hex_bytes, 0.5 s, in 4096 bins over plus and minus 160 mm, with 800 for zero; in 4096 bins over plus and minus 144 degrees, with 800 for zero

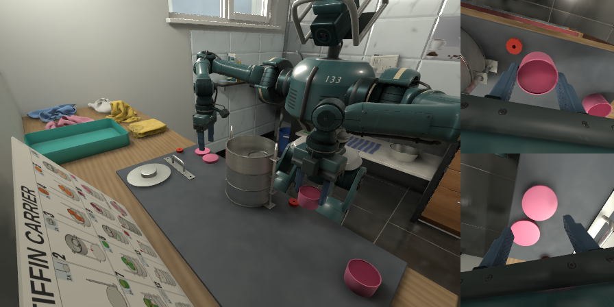R -87 357 763, 0 100 0, -31 0 -95, 77. L 209 346 442, 0 100 0, 67 0 -75, 56. Base. Camera 433, 1 47 88, 100 -1 0

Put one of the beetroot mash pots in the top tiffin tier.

8008008008008008004DE8916C925F800800800957800800800
